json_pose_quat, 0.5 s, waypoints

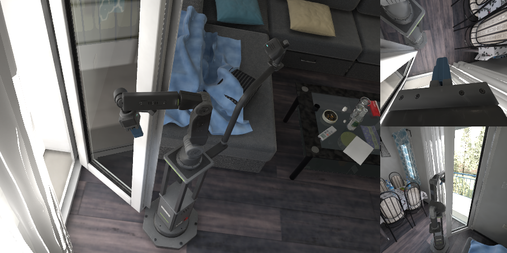R 108 253 1232, -54 -8 -84, -68 63 38, 0. Camera -555 790 2531, 35 -46 -81, -64 -75 15
{"arm": {"position": [0.108, 0.253, 1.232], "rotation": [0.273, 0.422, -0.860, -0.089], "gripper": 0.000}}

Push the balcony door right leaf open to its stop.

{"arm": {"position": [0.154, 0.222, 1.186], "rotation": [0.263, 0.437, -0.858, 0.053]}}
